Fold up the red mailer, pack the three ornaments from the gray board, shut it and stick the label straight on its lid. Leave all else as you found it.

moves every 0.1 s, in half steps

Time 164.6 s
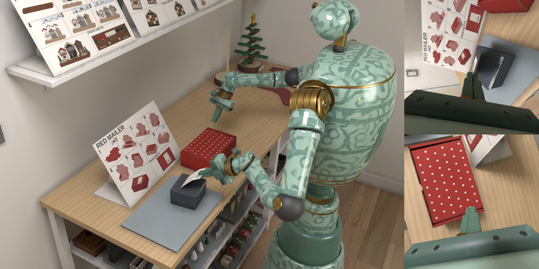C533 R514749670463591480422481559000e606693673 L496742560421550535546587480000e562706472

L480452508e478496503
L488472504
L495488502
hold
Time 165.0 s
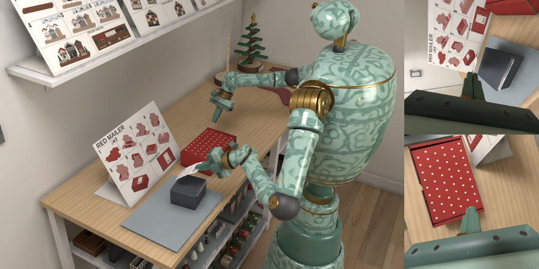C533 R514749670463591480422481559000e606693673 L493737561421550535546587480000e559705473

hold
hold
L506488536496502492500
L511474574494504483500
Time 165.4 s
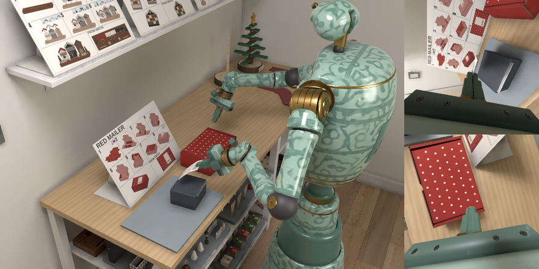C533 R514749669463591480422481559000e606693673 L494736566423553535549585478000e558707475

L514470597490504479500
L516474597492504482500
L516480597494506487500
L515484595495506490500
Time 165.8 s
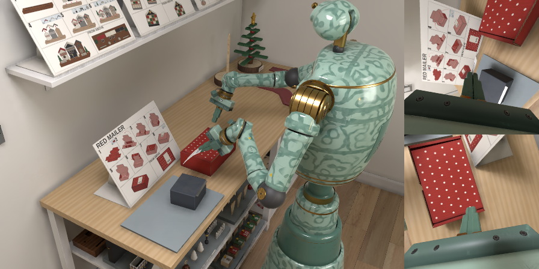C533 R514749670463591480422481559000e606693673 L497731586431564534557577472000e555717499

L516490595496506492500
L516496597498506495500
R496500494 L516502597500504500500
R490498486 L516506595503504503500
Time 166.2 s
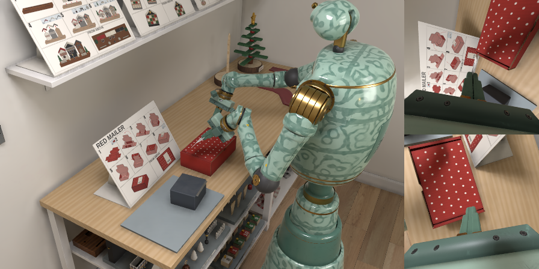C533 R513750669463591480422481559000e606693673 L501731607434566535558575469000e554720521

R489498483 L516512595504506506500e489492564
R488498485 L515518595505506508500e487488559
R488500485 L515524593508504513500e493488555
R490500486 L516528591510504514500
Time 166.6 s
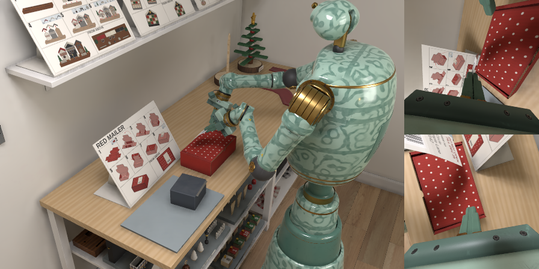C533 R511750665463591480422481559000e603693671 L504735628430560539552580470000e552718535

R490498486 L516530585511506517500
R490498486 L513530575511506517500
R493498489500498500500 L508522548509504512500
L505510521
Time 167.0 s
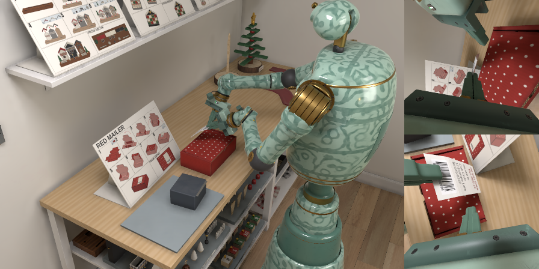C533 R509749663463591480421481559000e601693669 L506740641426550545543586473000e553715545

hold
hold
hold
R500500500
hold
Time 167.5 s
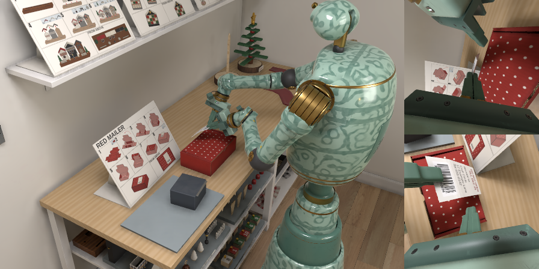C533 R509749663463591480421481559000e601693669 L506741641426550545543586474000e553715545

hold
L510516489
L521530478
L525532477
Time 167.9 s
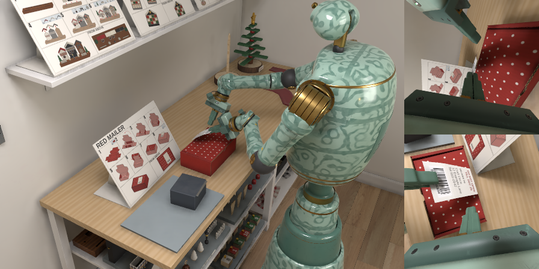C533 R509749663463591480421481559000e601693669 L509745639426550545543586474000e554716542

L523526485502500501500
L519524488
R499500497 L519528490
R487508478 L517530489
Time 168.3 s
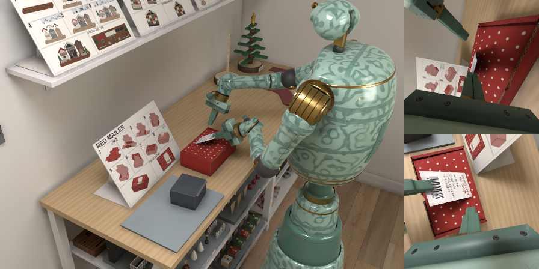C533 R509750663463591480421481559000e601693669 L513751636426550546543587474000e557718539

R475518457 L514530490
R470522447 L512532491
R471522451 L509530493
R473522456 L508526496
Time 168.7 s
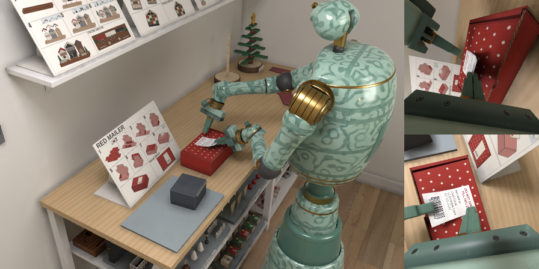C533 R502755652463591479421481559000e595693662 L515757634426550546543587474000e559719538

R478524462 L505520498e496498501
R487524476 L503512499
R496524492
R503522499
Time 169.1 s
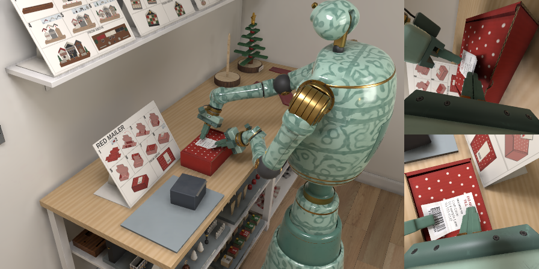C533 R500760648463591480421481558000e590693656 L516760634426550546543587474000e558719539

R502518501
hold
hold
hold
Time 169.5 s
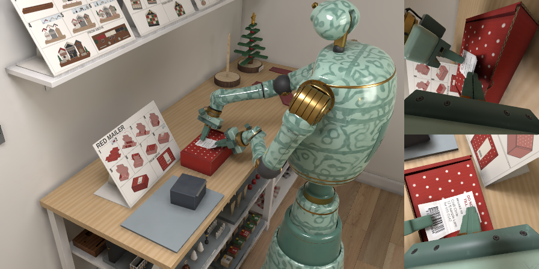C533 R500762649463591480421481559000e590694655 L516760634426550545543587474000e558719539

R500504500 L500496500
R500506500 L500492500500500500514
L500492500
L503494499
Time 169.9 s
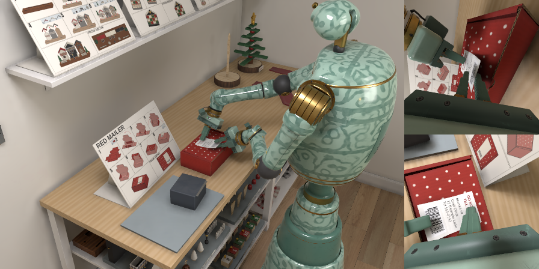C533 R500762649463591480421481559000e590694655 L516758634426550545543587474014e558719538

R500506500 L511492493
R501504498 L519488488
R506488496 L531484479
R515472488 L536480472500500500513
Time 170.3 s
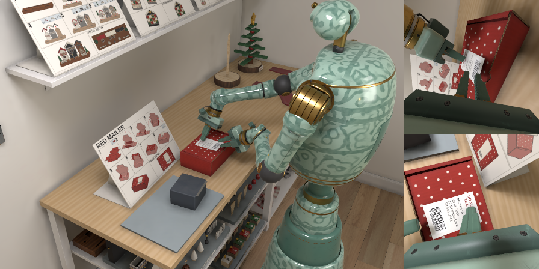C533 R500760648463591480421481559000e591694655 L521756631426550546543587474015e560720535

R535468481 L511474451
R548482473 L480470431499500502513
R536508477 L463468421
R515528488 L459468419500498500513e470494423
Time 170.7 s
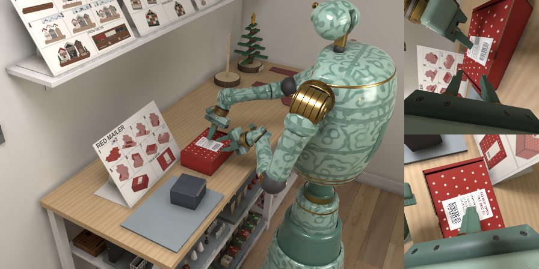C533 R508759643463591480421481559000e600699660 L517749616426550546542587474053e560722522

R506530496 L458468421
R503522499 L460470422500500500513
L461468420
R503502499 L463470425
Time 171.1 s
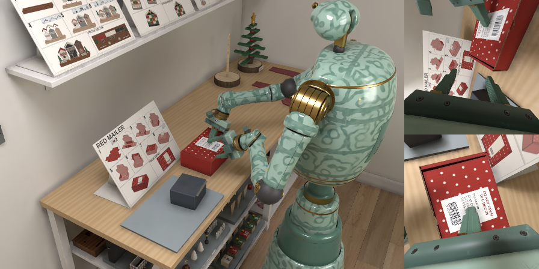C533 R508762643463590480421481559000e600700659 L509742600427550546543587474066e553718505

R508486496 L476482455
R516470491 L490494486
R532468482 L500498500
R546482474
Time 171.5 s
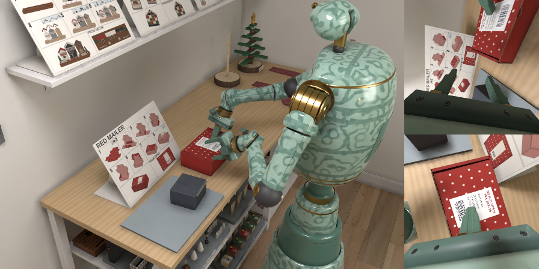C533 R513757640463591480421481559000e604701662 L507741596426550546543587474066e552716499

R536508477
R517526489
R503530497
R501522498
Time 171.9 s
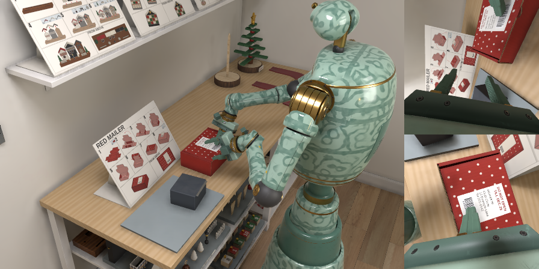C533 R516762638463591480421481559000e607703662 L507741596426550545543587474066e552716499

R503510499
R502498501
R503476503
R505450508500502500514
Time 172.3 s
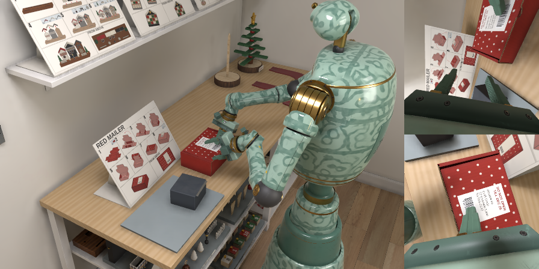C533 R517759638463591480421481559000e608703662 L507741596426550545543587474066e552716499

R517444523
R532452541500500500529
R541460557
R548464566501498498517
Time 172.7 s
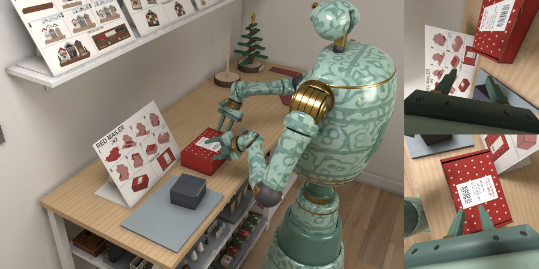C533 R524749648463591480422481559045e614700671 L507741596426550546543587474066e552716499

R551466570
R551464570500500500517
R549466569
R543470563
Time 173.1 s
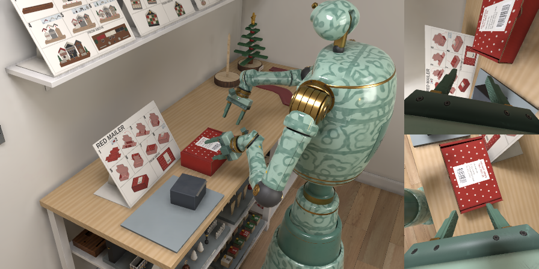C533 R535742662463591481422480559065e626695681 L507741596426550546543587474066e552716499

R528482540
R513492517
R505498504 L501500498
R502498501
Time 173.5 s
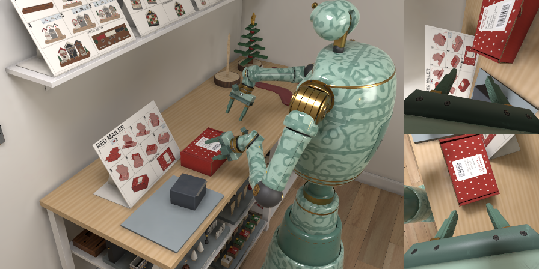C533 R537740666463591480422481559065e630693684 L507741596426550545543587474066e552716499

hold
hold
hold
hold
